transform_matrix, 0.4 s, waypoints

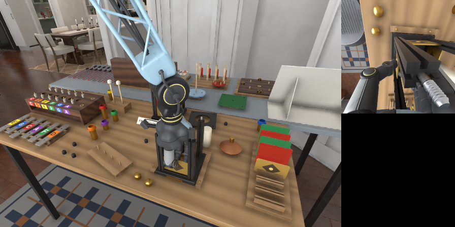R 526 -243 85, 11 -1 -99, 99 -12 11, 0, tips 0 -12 176, 30 11 178, 0 11 178, -30 10 178. Base. Camera 99 -362 541, 81 25 -53, 27 -96 -4
matrix: 0.117 0.987 0.106 0.526 0.993 -0.116 -0.013 -0.243 -0.001 0.107 -0.994 0.085; gripper: 0.000; thumb: 0.000 -0.012 0.176; index: 0.030 0.011 0.178; middle: 0.000 0.011 0.178; ring: -0.030 0.010 0.178
base: 0.000 0.000 0.000

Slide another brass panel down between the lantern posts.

matrix: 0.116 0.988 0.104 0.526 0.993 -0.116 -0.013 -0.243 -0.001 0.105 -0.994 0.127; gripper: 0.005; thumb: 0.000 -0.016 0.175; index: 0.030 0.014 0.178; middle: 0.000 0.014 0.178; ring: -0.030 0.014 0.178
